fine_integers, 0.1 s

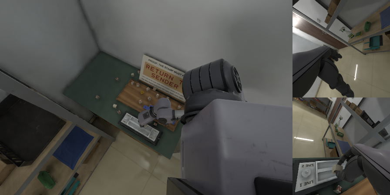R 199 -250 896, 4 2 -100, 89 45 4, 5, tips 14 32 124, 22 60 126, 5 45 63, -12 43 55, -28 40 51. L 276 281 932, -1 34 -94, -92 -37 -12, 96, tips 15 12 123, 26 -105 124, 5 -106 125, -16 -106 122, -40 -102 103. Base. Head -83 66. Camera 167 -59 1751, 5 -40 -91, -99 -12 0
19883,-24958,89618,16427,26521,540,535,1428,3180,12393,2154,5957,12557,500,4471,6284,-1175,4254,5540,-2768,3984,5061,27639,28071,93224,-23714,15706,2842,9600,1506,1199,12309,2592,-10544,12443,500,-10620,12530,-1610,-10618,12174,-3972,-10202,10319,0,0,0,-14520,11510

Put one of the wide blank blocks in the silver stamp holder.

18986,-22065,89772,12835,28579,751,0,1757,4585,11984,2058,4665,12068,500,4473,6275,-1159,4217,5559,-2737,3952,5080,27650,28067,93228,-23717,15709,2835,9600,1500,1195,12309,2592,-10541,12444,500,-10617,12531,-1612,-10637,12167,-3972,-10202,10319,-7,-12,-1,-14518,11510
